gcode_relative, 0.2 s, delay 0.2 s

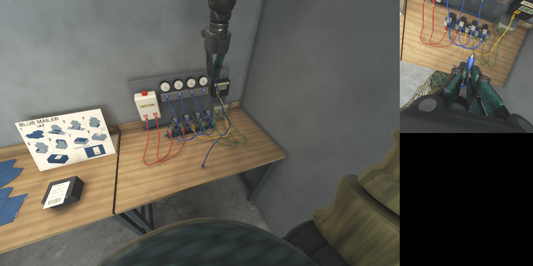R 691 -254 531, 12 1 -99, 3 -100 -1, 13. Base. Head -17 44. Camera 129 -25 759, 69 -21 -69, -29 -96 0

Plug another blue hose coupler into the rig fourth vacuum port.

G91 G1 X5.1 Y-37.9 Z-46.5 A0.0 B0.0 C0.0 S0.0
